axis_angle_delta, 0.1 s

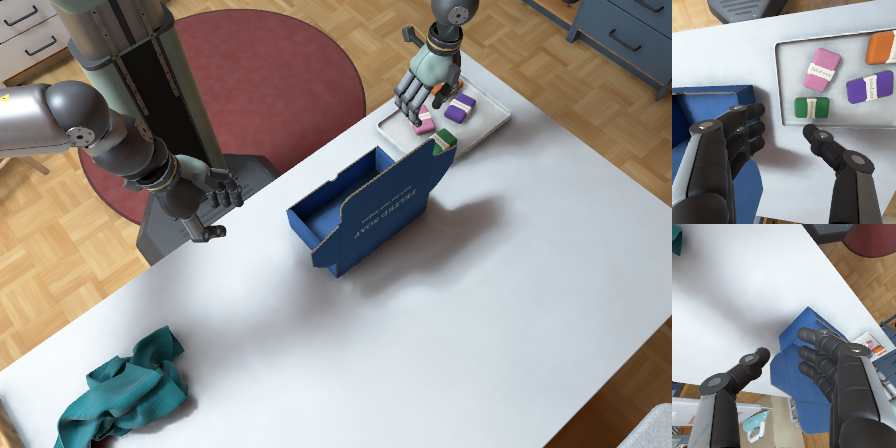R 518 -121 1050, 14 31 -94, -68 72 13, 32, tips 0 -25 145, 23 24 146, 0 24 146, -23 24 147. L 529 332 964, 0 -16 -99, 16 98 -16, 44, tips 0 31 145, 23 -30 146, 0 -30 147, -23 -30 147. Base. Camera 1003 -242 1841, -39 28 -88, 64 77 -4

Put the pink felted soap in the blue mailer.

right position: 0.0 0.0 0.0; rotation: -0.26 0.96 -0.06 0.1; gripper: 3.2; thumb: 0.0 0.0 0.0; index: 0.0 -0.1 0.0; middle: 0.0 0.1 0.1; ring: 0.0 0.0 0.0
left position: -2.0 1.5 0.3; rotation: 0.64 -0.06 -0.77 7.8; gripper: 4.9; thumb: 0.0 0.2 0.0; index: 0.0 -0.2 0.0; middle: 0.0 -0.2 0.0; ring: 0.0 -0.2 0.0
base: 0.0 0.0 0.0
